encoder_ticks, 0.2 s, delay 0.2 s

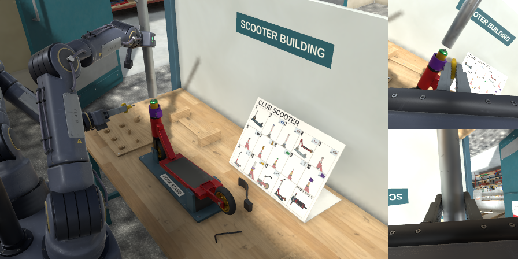R joints -63 61 -53 59 41 23 -16, 661 200 1247, 79 42 -45, -47 88 0, 35. L joints 59 54 43 132 -38 -61 163, 516 211 1038, 97 -26 0, -23 -86 45, 8. Torso joints 579. Base. Camera -204 -821 1723, 61 58 -54, 66 -75 -5
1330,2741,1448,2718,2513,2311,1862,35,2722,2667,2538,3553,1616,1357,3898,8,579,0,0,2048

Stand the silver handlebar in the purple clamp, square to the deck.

1329,2734,1450,2726,2513,2307,1857,0,2718,2670,2537,3555,1619,1353,3894,0,579,0,0,2048
